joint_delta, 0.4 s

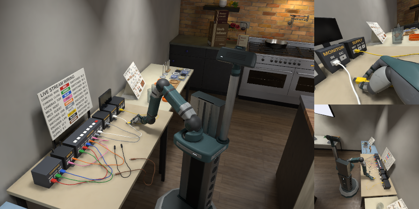R joints 91 52 116 -49 66, 91 -609 862, 54 -59 -59, -73 -68 0, 3, tips 16 33 124, 16 58 125, 6 44 66. Torso joints 647. Base. Camera 1269 813 2043, -64 -61 -48, -70 71 3

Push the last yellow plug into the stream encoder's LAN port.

R500440524535500497t500512496i502488496m500500497 B500500500
